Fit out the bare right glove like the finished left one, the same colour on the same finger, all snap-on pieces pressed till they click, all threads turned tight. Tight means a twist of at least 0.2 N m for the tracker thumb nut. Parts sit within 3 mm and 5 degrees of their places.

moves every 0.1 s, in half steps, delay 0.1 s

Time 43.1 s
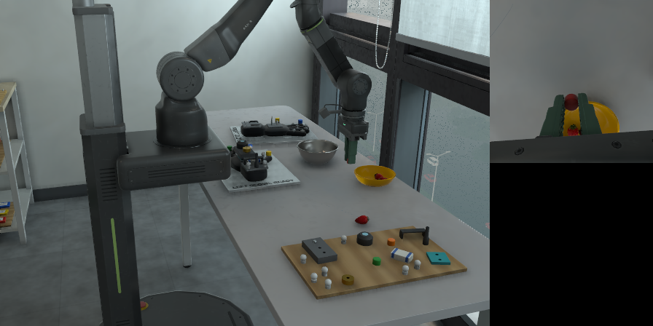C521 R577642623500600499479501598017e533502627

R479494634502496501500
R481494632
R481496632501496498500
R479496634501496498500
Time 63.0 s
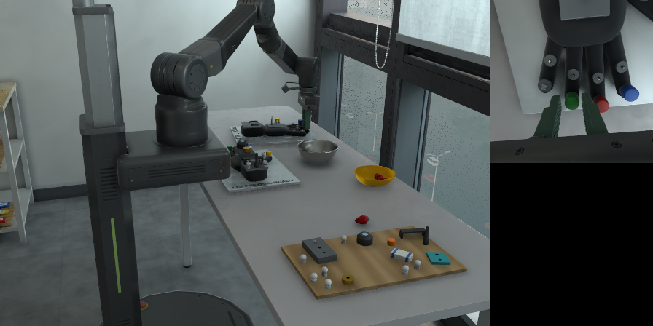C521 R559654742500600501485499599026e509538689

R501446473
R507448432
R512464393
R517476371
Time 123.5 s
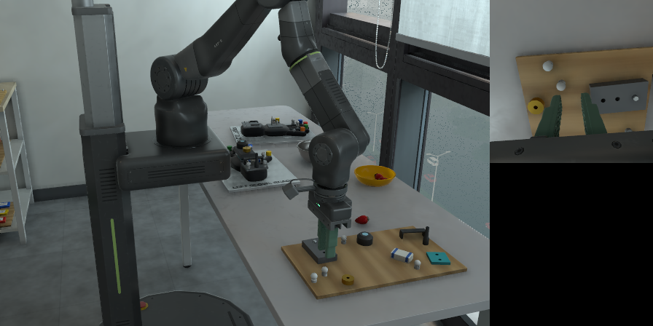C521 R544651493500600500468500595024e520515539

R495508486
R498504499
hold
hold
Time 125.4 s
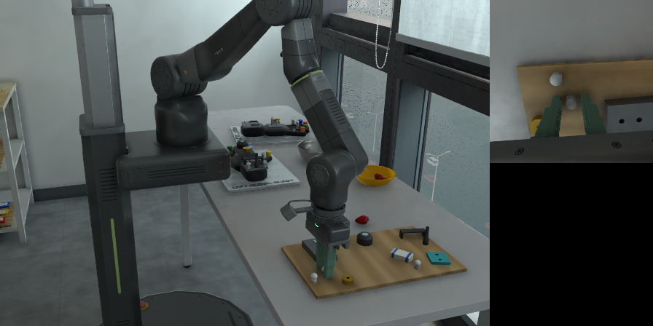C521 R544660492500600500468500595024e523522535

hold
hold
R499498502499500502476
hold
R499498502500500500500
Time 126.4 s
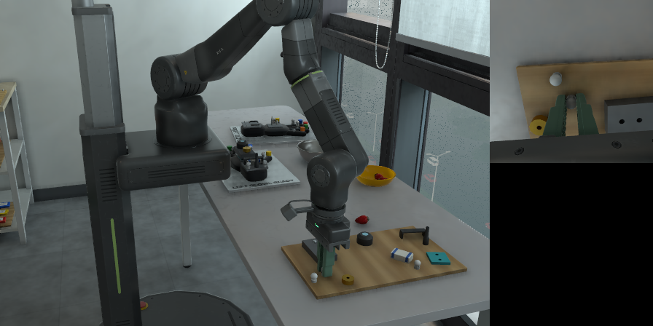C521 R544660492500600500468500595012e523522535

R501446511
R512444553
R524458600500498500500
R530472627500496500500
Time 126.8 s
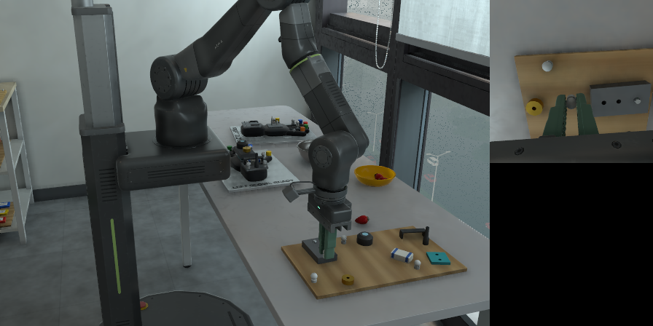C521 R546649502500600500467500594012e523511545

R529480635502496501500
R527486638502496501500
R525488637500496500500
R524488638501494498500
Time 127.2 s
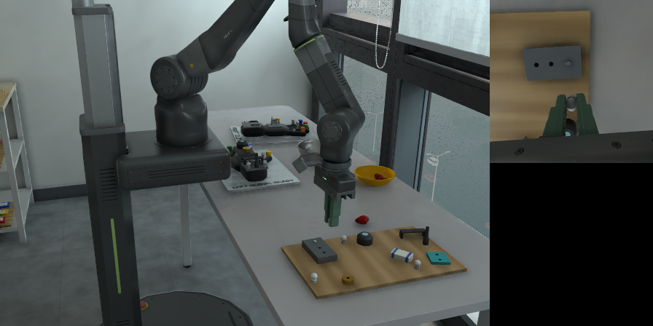C521 R553646531499600499464501593012e528504563

R521490638501494498500
R520490640501494498500
R519490639502494501500
R517492638502494501500
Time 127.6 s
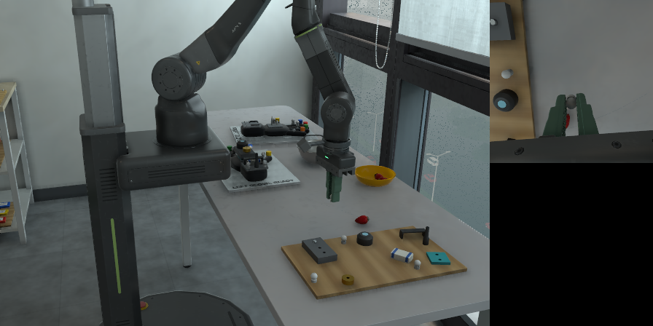C521 R557644557500600499461501592012e531500578

R516494639501494498500
R513494639501494498500
R512492641503494500500
R509494641503494500500
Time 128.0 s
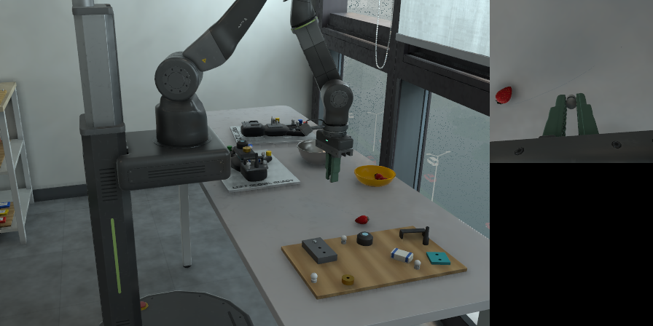C521 R560643586500600499457501590012e532498600

R507496640500494500500
R504496641500494500500
R504496641503494500500
R502496641503494500500
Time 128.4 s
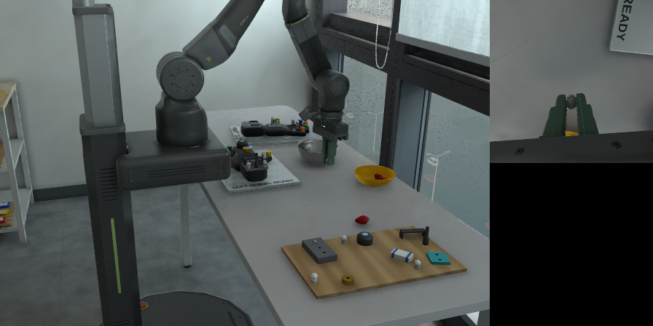C521 R562642616500600499453501588012e529497621

R502496641502494501500
R499498641500492500500
R497498640501492498500
R493498639503494500500
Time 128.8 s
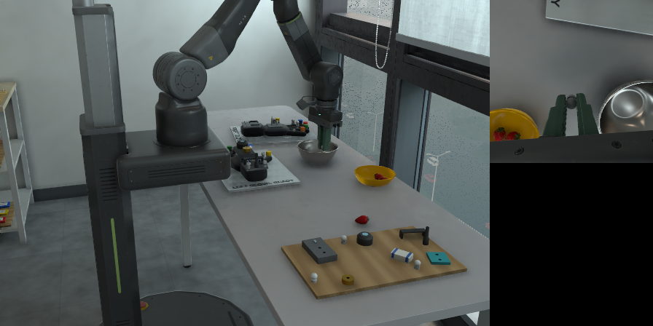C521 R562642646500600499448501586012e524499640

R493498639502494501500
R491500638502494501500
R489500638503494500500
R486500639503494500500
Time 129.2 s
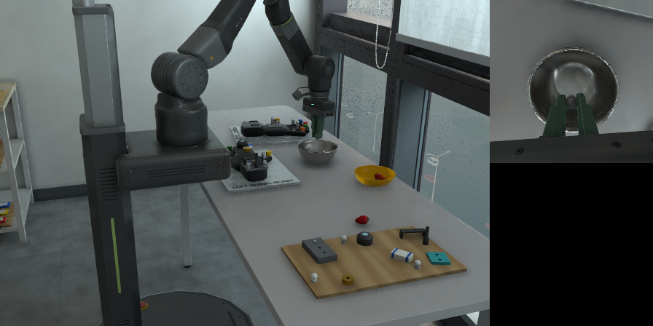C521 R560642676500600499445500583012e517503656

R486498639500494500500
R483500636500494500500
R480502636
R478504635503496500500
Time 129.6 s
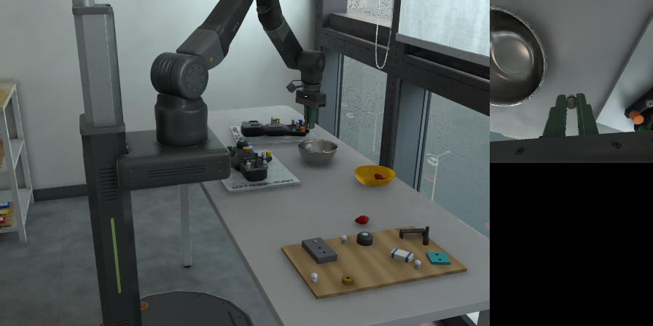C521 R557642709500600499441501581012e509513673

R478504632503494500500
R476506621
R479508605500496500500
R484510576
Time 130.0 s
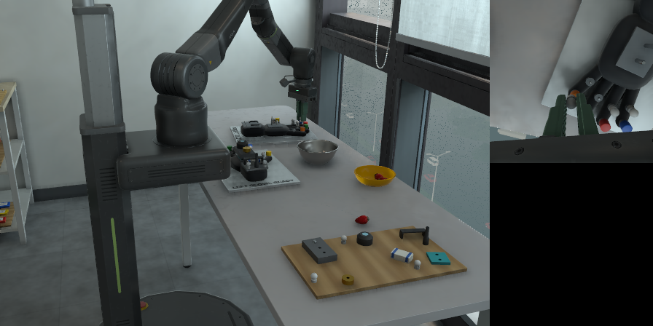C521 R552644736500600499438501579012e504525685

R489510550503496500500
R496508522503498500500
R498506506
R498502499
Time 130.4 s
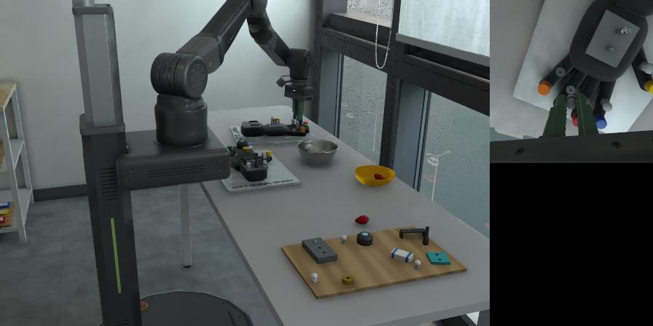C521 R551646743500600500437500578012e503529688

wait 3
R500498497
hold
R499498494
hold
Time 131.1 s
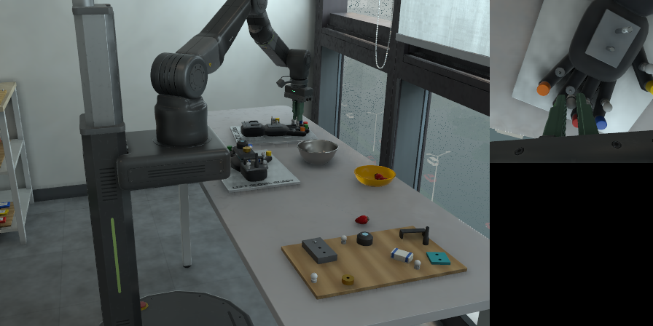C521 R551647742500600500437500578012e503530688

R499496494
hold
hold
R500516500
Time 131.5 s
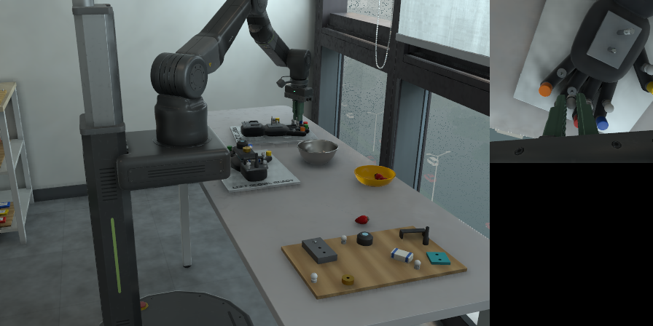C521 R551646742500600500437500578012e503529688

R500532500
R500530500
R500518497
R500516497
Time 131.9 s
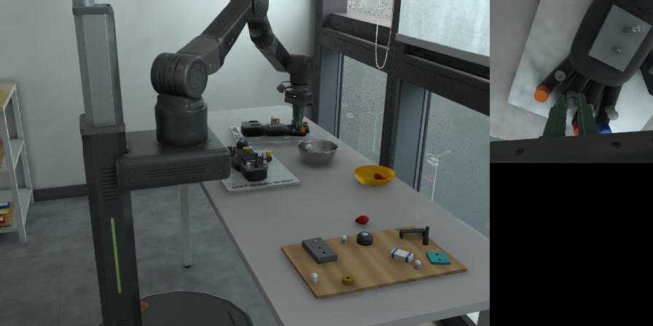C521 R551652742500600500437500578012e504533689

R498522496
R498524499
R500528497
R500530497
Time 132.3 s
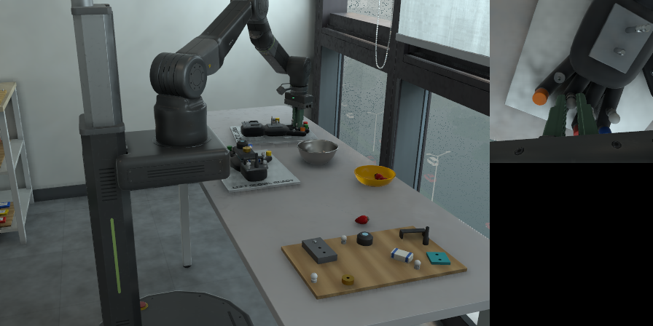C521 R551653742500600500437500578012e504535690

R500526497
R500512497
R500498497
R500494497
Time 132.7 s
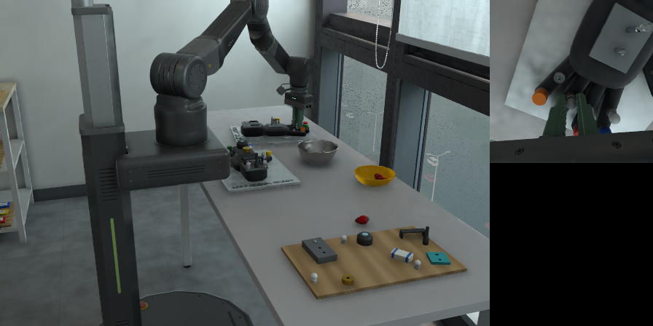C521 R551653742500600500437500578012e504534690

hold
hold
R500494497500500500512
hold
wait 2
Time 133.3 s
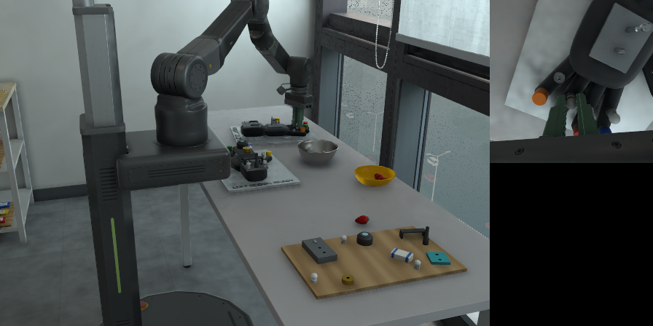C521 R551653742499600500437500578012e504534690

hold
hold
R498486496
R499460492500502500500
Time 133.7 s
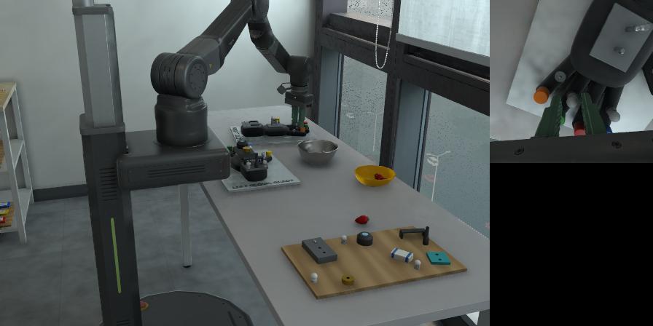C521 R551653742500600500437500578024e504533689

R504448462
R513456419500504500500
R518472382500504500500
R519480368500504500500
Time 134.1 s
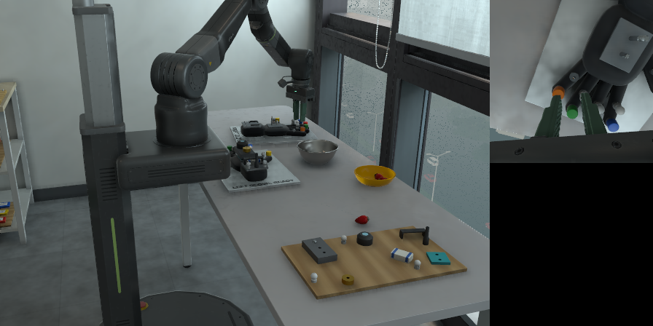C521 R552645734500600500439500579024e505524684

R519486365500506500500
R519490365500506500500
R517494364500506500500
R516494363498506499500
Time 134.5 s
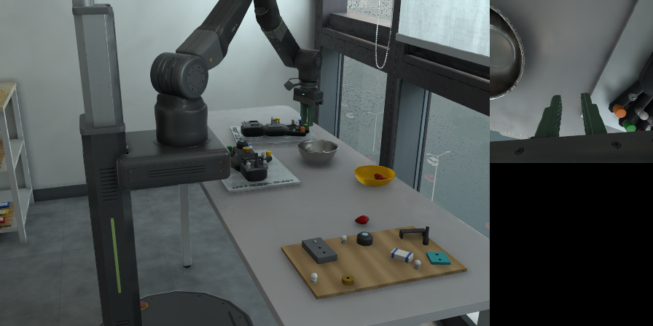C521 R557642706500600500442499581024e510511671

R513494363498506499500
R513496363500506500500
R513498363499506502500
R512498365497506500500
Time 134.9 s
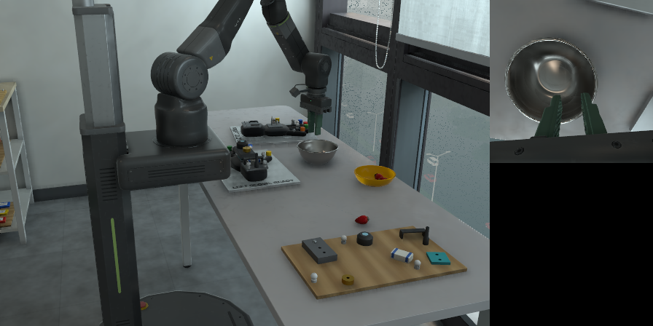C521 R560641677500600501445499584024e515503657

R509498365498506499500
R507498364500508500500
R506500362500508500500
R506502362498506499500
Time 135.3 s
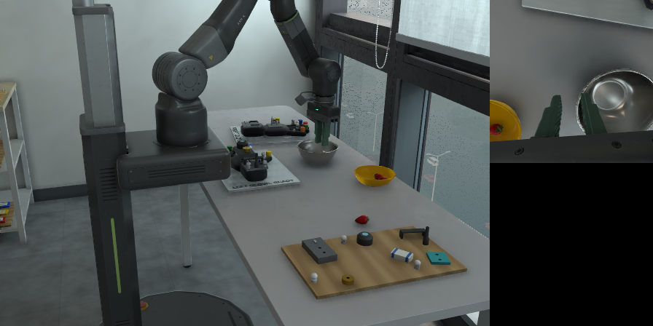C521 R562641645499600501450499587024e524498638

R505502364498506499500
R505502364498508499500
R502502364498508499500
R500504363499506502500
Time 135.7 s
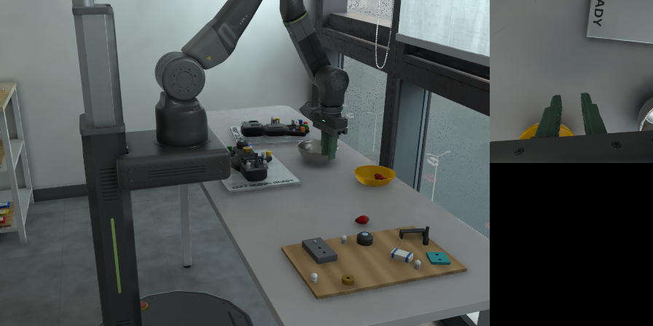C521 R563641619500600501454500589024e528497625

R499504365499506502500
R499506365498506499500
R497506364498506499500
R496508365498506499500
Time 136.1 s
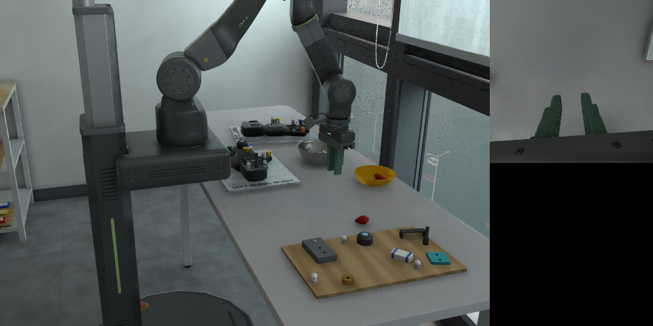C521 R563642590500600501458499591024e532498605

R496508365497506500500
R496510365497506500500
R493512365500506500500
R491514366500506500500
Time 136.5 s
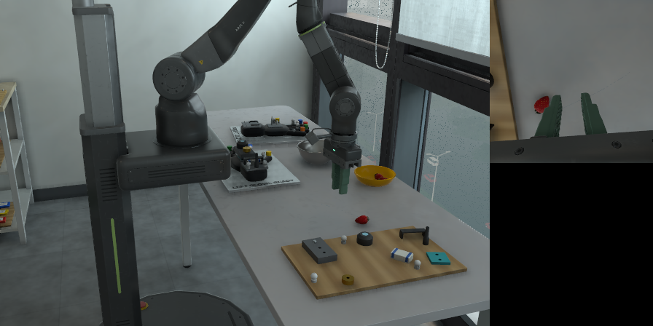C521 R562644561500600500462500593024e533501585

R490514373
R489516387497504500500
R491520411
R496522441498504499500
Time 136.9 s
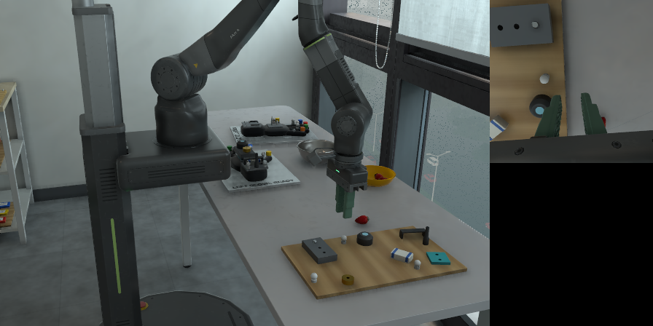C521 R560648534499600501466499594024e532507566

R497518468
R497510488
R498504499
hold
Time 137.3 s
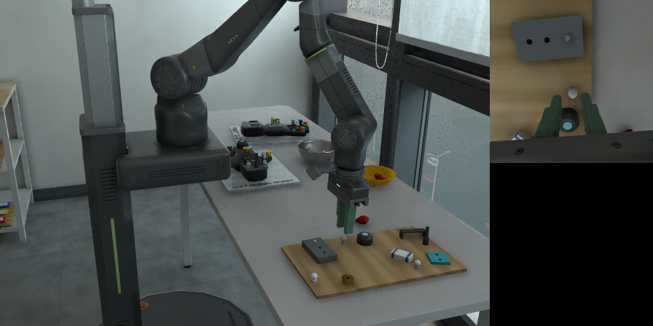C521 R560652526500600500467500594024e533511559

hold
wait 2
R498500503
R498500506
R498498506
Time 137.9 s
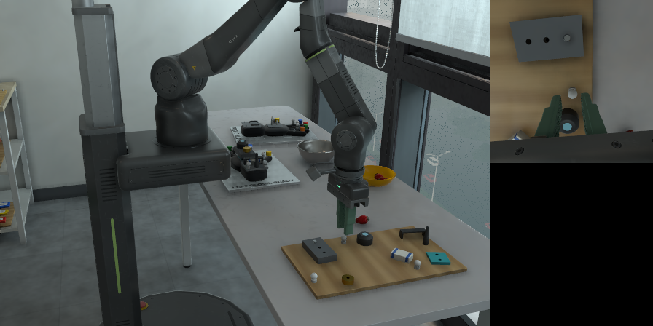C521 R560652526500600500467500594024e533511559

hold
hold
hold
R497514500
R497530500
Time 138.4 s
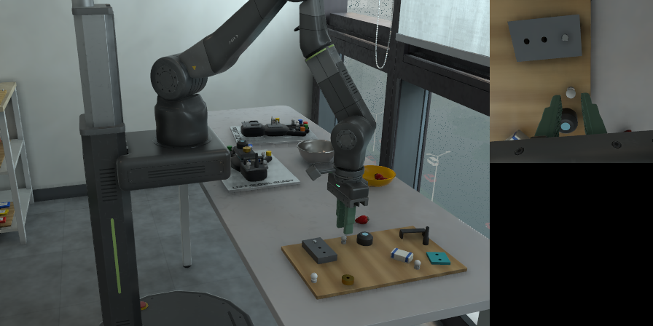C521 R560652526500600500467500594024e533512559

R499532502
R499526502
R499516502
R497508500
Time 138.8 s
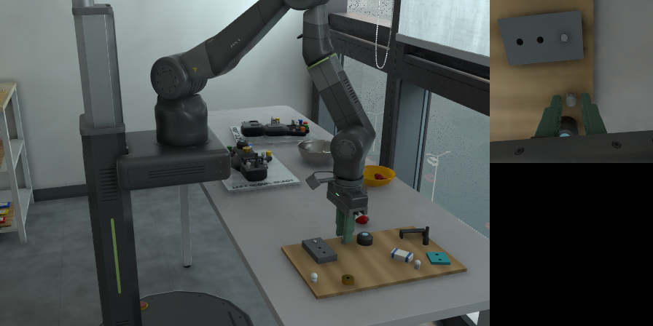C521 R560659526500600500467500594024e536517558

R497502500
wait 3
R499498502500500500476
hold
hold
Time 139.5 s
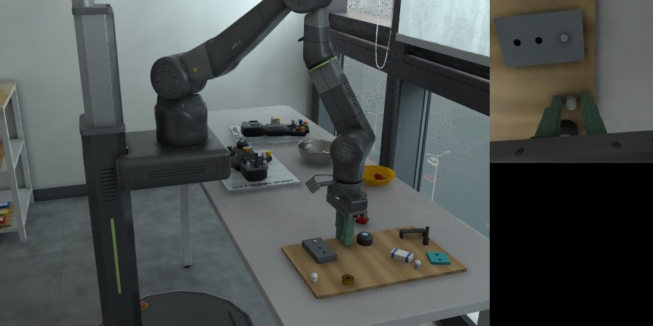C521 R560660526500600500467500594024e536517558

hold
hold
hold
R497484500
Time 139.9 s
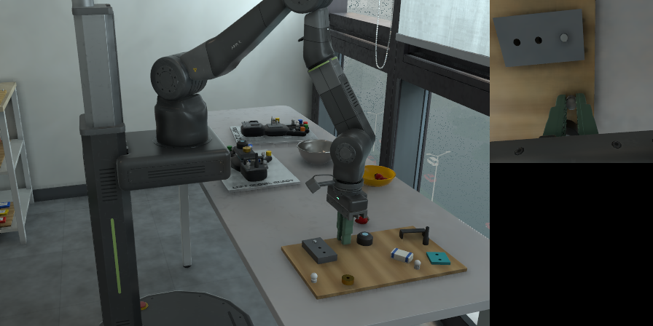C521 R560660526500600500467500594011e536517558

R497458500
R500442526
R503446571500502500500
R506460609
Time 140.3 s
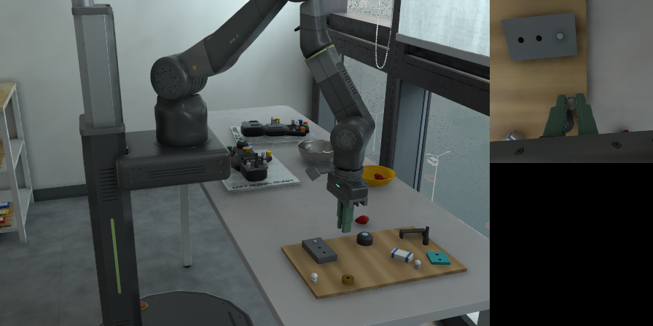C521 R560650533500600500468500595011e533509564

R507472625500502500500
R505480631500502500500
R503484632500502500500
R502488631500502500500
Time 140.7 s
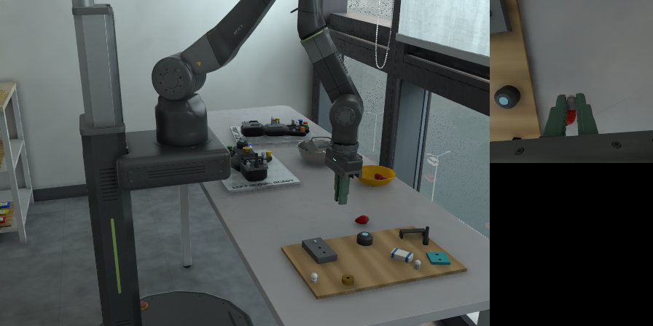C521 R562646556500600499469501595011e534503579

R501490632503504500500
R501490632503504500500
R498490633
R497492634500502500500
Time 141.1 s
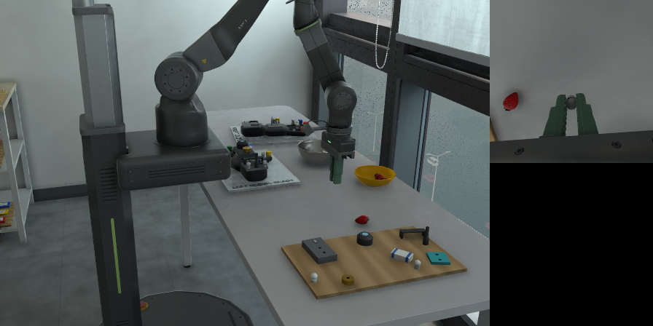C521 R562644584500600500471500596011e534499599

R497492634501504498500
R495494633503504500500
R493494632502504501500
R493496632
